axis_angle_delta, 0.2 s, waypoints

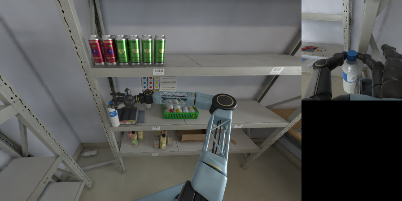R 693 293 1207, 15 98 -14, 99 -15 0, 22, tips 0 -23 175, 30 94 177, 0 22 177, -30 94 177. Base. Head -15 34. Camera 26 180 1652, 80 -22 -56, -27 -96 0

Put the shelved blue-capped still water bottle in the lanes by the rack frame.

position: 1.1 0.3 0.1; rotation: -0.90 -0.13 0.41 1.6; gripper: 0.7; thumb: 0.0 2.8 -1.3; index: 0.0 0.0 0.0; middle: 0.0 -4.4 -2.4
